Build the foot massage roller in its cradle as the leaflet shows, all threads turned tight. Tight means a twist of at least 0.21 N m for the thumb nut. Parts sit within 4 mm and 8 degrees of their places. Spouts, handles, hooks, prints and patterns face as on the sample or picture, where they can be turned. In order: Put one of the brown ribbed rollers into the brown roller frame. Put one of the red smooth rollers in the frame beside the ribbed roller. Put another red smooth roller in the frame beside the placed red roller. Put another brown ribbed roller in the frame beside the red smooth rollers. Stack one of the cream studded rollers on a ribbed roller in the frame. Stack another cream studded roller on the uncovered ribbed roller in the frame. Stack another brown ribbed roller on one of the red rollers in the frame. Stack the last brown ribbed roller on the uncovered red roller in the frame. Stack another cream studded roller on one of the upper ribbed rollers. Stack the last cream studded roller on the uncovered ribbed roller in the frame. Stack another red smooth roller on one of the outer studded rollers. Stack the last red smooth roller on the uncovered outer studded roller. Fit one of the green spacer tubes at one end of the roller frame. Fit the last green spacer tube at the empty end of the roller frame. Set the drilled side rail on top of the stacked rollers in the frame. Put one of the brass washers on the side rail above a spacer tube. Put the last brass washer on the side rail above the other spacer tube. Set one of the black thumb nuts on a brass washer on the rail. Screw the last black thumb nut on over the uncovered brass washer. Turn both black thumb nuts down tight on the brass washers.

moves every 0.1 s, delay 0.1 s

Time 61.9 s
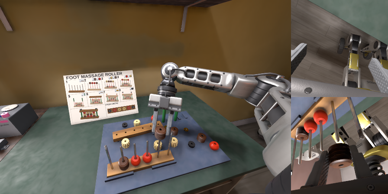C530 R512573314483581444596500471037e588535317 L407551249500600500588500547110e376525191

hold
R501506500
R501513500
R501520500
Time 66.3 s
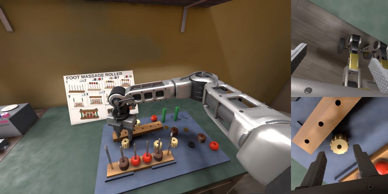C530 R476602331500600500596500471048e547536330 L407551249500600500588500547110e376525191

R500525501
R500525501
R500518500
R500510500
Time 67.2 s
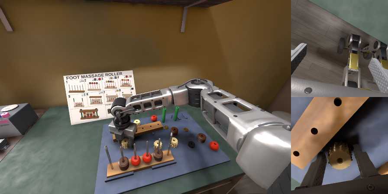C530 R476613332500600500596500471048e546542330 L407551249500600500588500547110e376525191

hold
hold
R500496500500500500492
R500490500
R500478498500501500500
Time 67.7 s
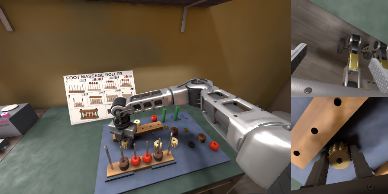C530 R476612331500600500596500471038e546542330 L407551249500600500588500547110e376525191

R501464494500502500500
R502454487500505500500
R502451479500508500500
R502452474500510500500
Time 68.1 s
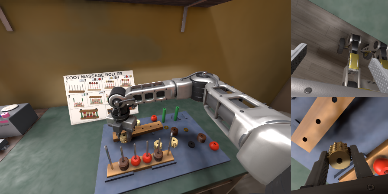C530 R476598329500600500594500467038e548535330 L407551249500600500588500547110e376525191

R503453472499510499500e499473498
R504458469499512499500
R504467464500514500500
R503482466500513500500
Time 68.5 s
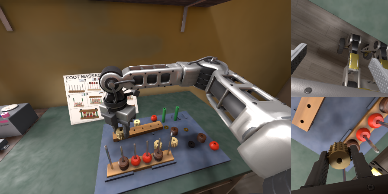C530 R478576315500600500586500450038e548522329 L407551249500600500588500547110e376525191

R502496475500509500500
R501504486499505500500
hold
R500501499
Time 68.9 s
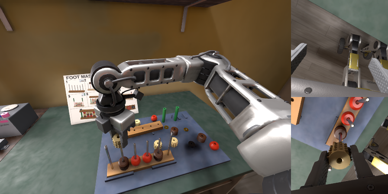C530 R478574305500600500580500440038e546521329 L407551249500600500588500547110e376525191

hold
hold
R501505501
R502510502
R502515502
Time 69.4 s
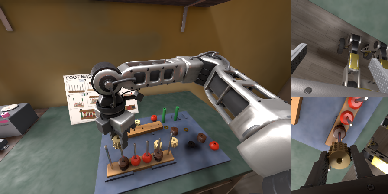C530 R478575305500600500580500440038e546522329 L407551249500600500588500547110e376525191

R500519501
R500529500
R500537500
R500538500
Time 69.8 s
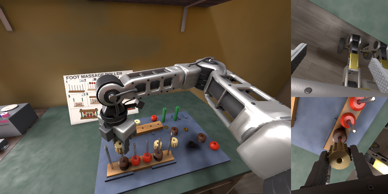C530 R479584306500600500580500440038e547527330 L407551249500600500588500547110e376525191

R500533500
R500523500
R500513500
R500505500
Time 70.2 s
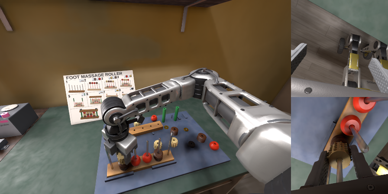C530 R479598306500600500580500440038e546534330 L407551249500600500588500547110e376525191

hold
hold
R500501500500500500510
R500501500500500500508
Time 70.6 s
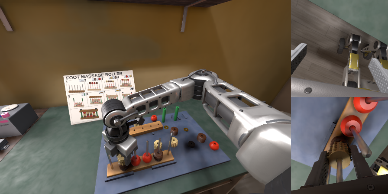C530 R479599306500600500580500440039e546535330 L407551249500600500588500547110e376525191

hold
hold
R500495500
R500488500
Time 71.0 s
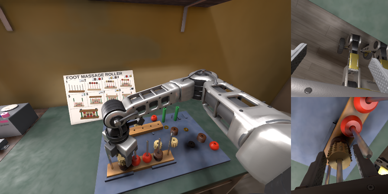C530 R479599306500600500580500440046e546535330 L407551249500600500588500547110e376525191

R501476501e501484499
R503463502
R508456504500501500500
R516456508500502500500
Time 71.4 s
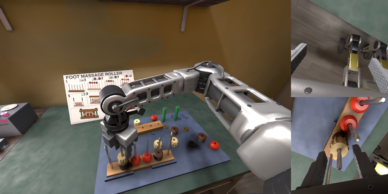C530 R480586306500600500580500440046e547528330 L407550249500600500588500547110e376524191

R527465513500503500500
R538479519500503500500
R545488523500504500500
R548492524500504499500
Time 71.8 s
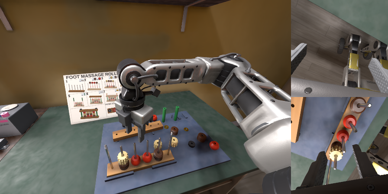C530 R493573313500600500577501436046e561523328 L407550249500600500588500547110e376524191

R548494524500504499500e550502482
R547496524500505500500
R545504523500504500500
R541518520500504499500
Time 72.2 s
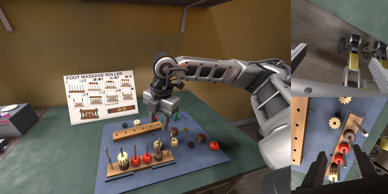C530 R514572323499600500573501431046e583525320 L407551249500600500588500547110e376525191

R535531518500503499500
R529540515500503500500
R524544512
R521544510500502499500
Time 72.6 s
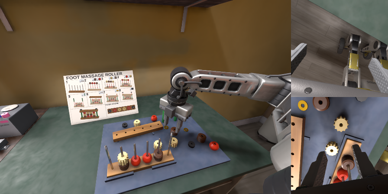C530 R528586330499600500569500428046e597532311 L407551249500600500588500547110e376525191

R516537508
R509526505501501500500
R504515502
hold
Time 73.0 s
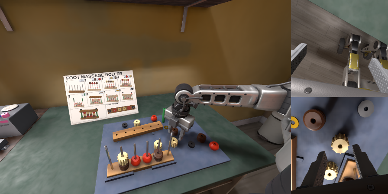C530 R534600333500600500568500427046e601536307 L407551249500600500588500547110e376525191

R500501500
hold
hold
R499506499500500500503
R498513498
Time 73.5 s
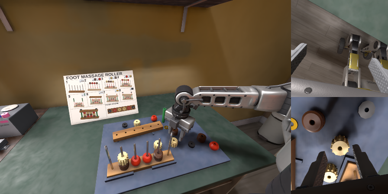C530 R534601333500600500568500427046e601536307 L407551249500600500588500547110e376525191

R498521498
R499526499
R500522500
R500513500
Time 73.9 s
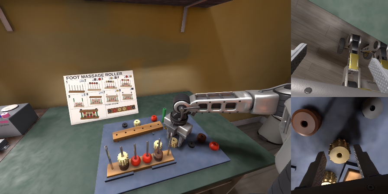C530 R534611332500600500568500427049e600538308 L407551249500600500588500547110e376525191

R500506499
hold
R500500500
hold
R500499500500500500482
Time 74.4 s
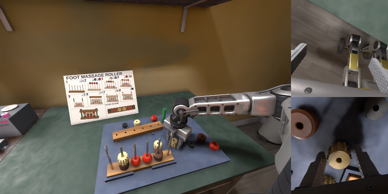C530 R534613332500600500568500427049e599539308 L407551249500600500588500547110e376525191

hold
R500500500
hold
R500499500
R500494500500500500492
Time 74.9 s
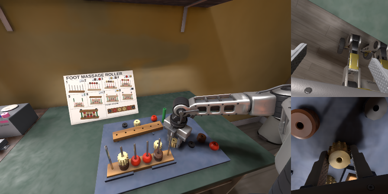C530 R534613332500600500568500427038e599539308 L407551249500600500588500547110e376525191

R499485499
R497471497500499500500
R495458496e502489500
R492451493500498500500e499488501
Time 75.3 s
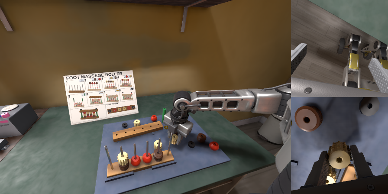C530 R533601331500600501569500427038e600536308 L407551249500600500588500547110e376525191

R489448491500497500500e496488503
R488448489e493487506
R487449488499497499500
R482455484499496499500
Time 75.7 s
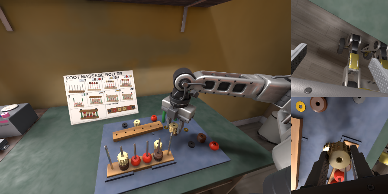C530 R528581327500600501571501430038e599531309 L407551249500600500588500547110e376524191

R476465479500494500500
R470485473500493500500
R468503471499493500500
R476513479499495500500
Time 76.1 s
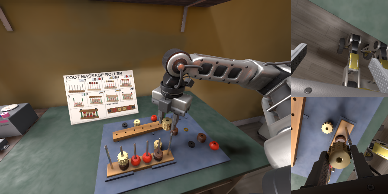C530 R517569317501600501577500437038e590526316 L407551249500600500588500547110e376525191

R487514488499497501500
R496509495
hold
hold
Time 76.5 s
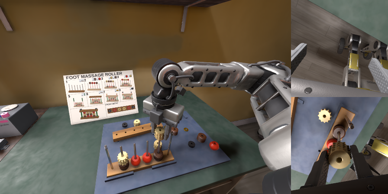C530 R512574313500600500580500440038e583526320 L407551249500600500588500547110e376525191

hold
R501505502
R502510503
R501514502
R500519500
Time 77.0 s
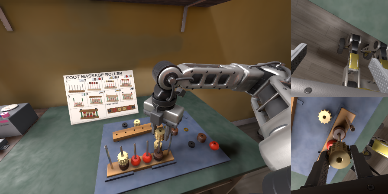C530 R513577313500600500580500440038e584528320 L407551249500600500588500547110e376525191

R500529500501500500500e502506500
R500537500e500510501
R500537501
R500533500
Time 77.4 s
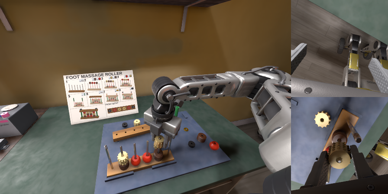C530 R513591313500600500580500440038e584533320 L407551249500600500588500547110e376525191

R500523500
R500513500
hold
R500501500
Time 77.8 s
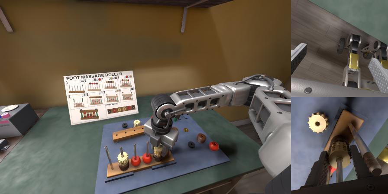C530 R513599313500600500580500440038e584536320 L407552249500600500588500547110e376525191

hold
hold
R500500500
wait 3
R500500500500500500510
R500500500500500500508
hold
hold
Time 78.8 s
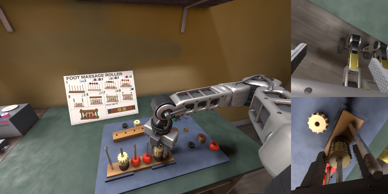C530 R513599313500600500580500440046e584536320 L407552249500600500588500547110e376525191

R500498500
R500491500
R500481501
R501468501
R501458502
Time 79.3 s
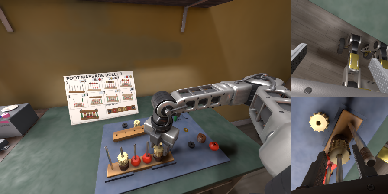C530 R513595314500600500580500440046e584535320 L407552249500600500588500547110e376525191

R503453504
R507457509
R514469519
R520485529
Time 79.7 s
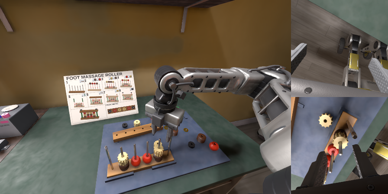C530 R514576316500600501580500440046e586528319 L407552249500600500588500547110e376525191

R524503534
R525518536
R524529534
R523533532
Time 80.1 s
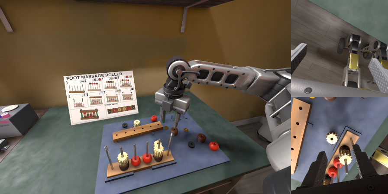C530 R525578331500600500580500440046e595532312 L407552249500600500588500547110e376525191

R522534531e509506491
R521534530e506504495
R519533527
R515531521
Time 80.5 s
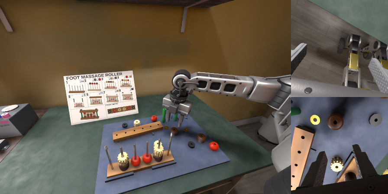C530 R534591343500600500580500440046e598534310 L407552249500600500588500547110e376525191

R509523513
R504514506
R501506502
hold
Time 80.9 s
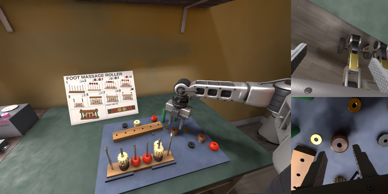C530 R539601349500600500580500440046e598536310 L407552249500600500588500547110e376525191

hold
hold
R500506500500500500503
R501513500
R501521500
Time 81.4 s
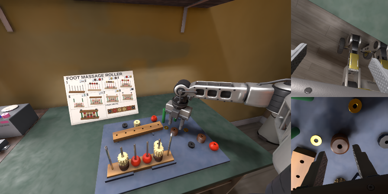C530 R539603349500600500580500440049e598537310 L407552249500600500588500547110e376525191

R500526500
R500522500
R500514500
R500506500
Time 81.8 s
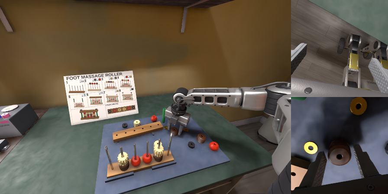C530 R539612349500600500580500440049e597538311 L407552249500600500588500547110e376525191

hold
hold
R500500500500500500482
hold
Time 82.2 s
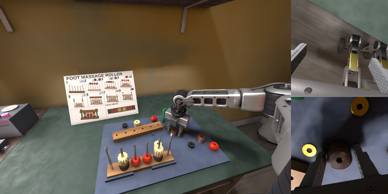C530 R539614349500600500580500440049e596539311 L407552249500600500588500547110e376525191

hold
hold
R500499500500500500492
R500494499
R498486498
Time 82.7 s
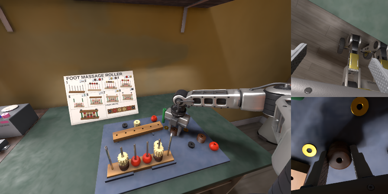C530 R539613349500600500580500440038e596539311 L407552249500600500588500547110e376525191

R493475494
R487466488
R481463479
R476464473
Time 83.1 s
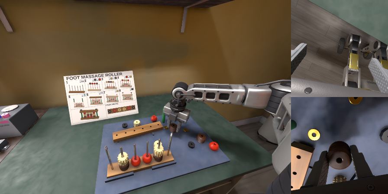C530 R535601345500600501580500440038e597537310 L407552249500600500588500547110e376525191

R473465472e490489509 Le500500499
R472465471
R472466470
R472467470
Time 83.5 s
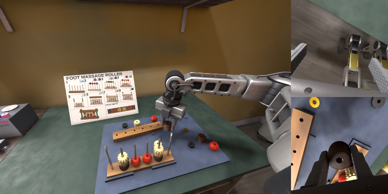C530 R523586333500600501580500440038e593532314 L407551249500600500588500547110e376525191

R470470469
R468475468
R468484467
R470493468e467488514
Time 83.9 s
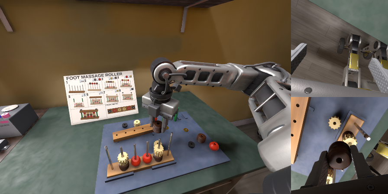C530 R510574319500600501580500440038e583528321 L407551249500600500588500547110e376525191

R478501476
R486506486
R494506494
R498502498
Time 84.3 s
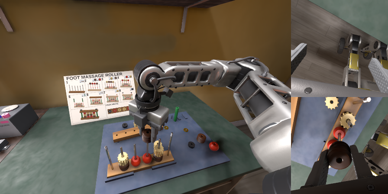C530 R501574310500600500580500440038e571525325 L407552249500600500588500547110e376525191

hold
hold
R501505501
R502510502
R502515502
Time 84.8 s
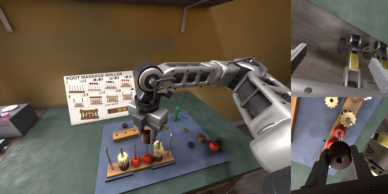C530 R501576310500600500580500440038e571526325 L407552249500600500588500547110e376525191

R500519501
R500529500
R500537500
R500537500
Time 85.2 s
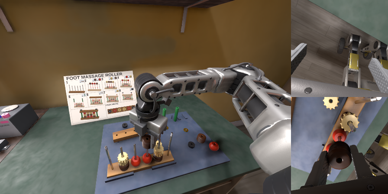C530 R501584311500600500580500440038e572530326 L407552249500600500588500547110e376525191

R500532500
R500523500
R500513500
R500506500
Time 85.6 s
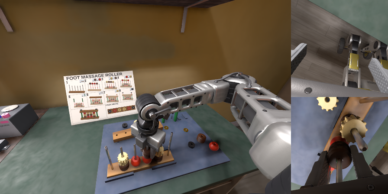C530 R501598311500600500580500440038e571536326 L407552249500600500588500547110e376525191

hold
hold
R500500500500500500510
R500500500500500500509
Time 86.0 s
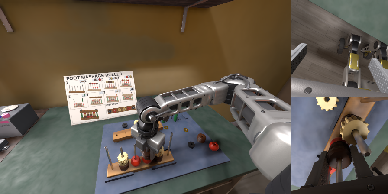C530 R501600311500600500580500440038e571537326 L407552249500600500588500547110e376525191

hold
hold
R500496500e500493501
R500488500e501490501
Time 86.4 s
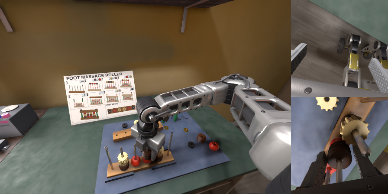C530 R501599311500600500580500440047e571537326 L407552249500600500588500547110e376525191

R502474501
R504460502500501500500
R510454504500504500500
R520454508500507500500
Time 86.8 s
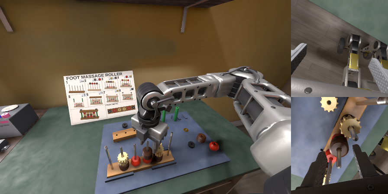C530 R503586311500600500579500439047e573531325 L407552249500600500588500547110e376525191

R532462513500511500500
R542475517499515500500
R548490520499518499500
R550504521500518499500
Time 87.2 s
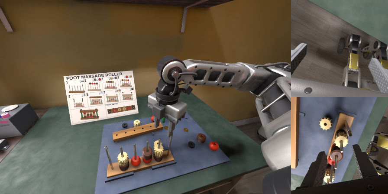C530 R518572317499600500566500425047e587527318 L407552249500600500588500547110e376525191

R549515520500518500500
R547523520500517500500
R546526520500516499500
R546526519501516499500
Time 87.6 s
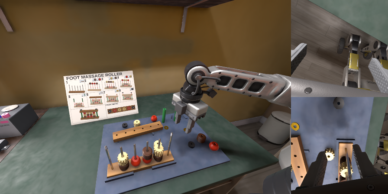C530 R539579326499600499544500410047e604532303 L407551249500600500588500547110e376525191

R546526519501517500500
R546526519500517500500
R544526518500516500500
R541527517500514499500e508504482 Le500499500
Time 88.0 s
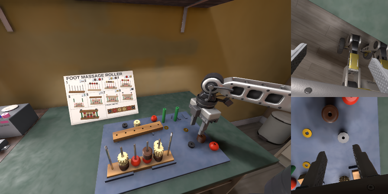C530 R559591334500600499520500402047e613535289 L407551249500600500588500547110e376525191

R532525514501511499500
R519520509501507500500
R509513503500504500500
R503505501
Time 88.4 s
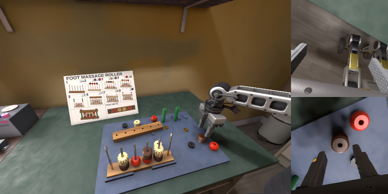C530 R571601339500600500506500400047e616536283 L407552249500600500588500547110e376525191

hold
hold
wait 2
R499506499500500500503
R498513498
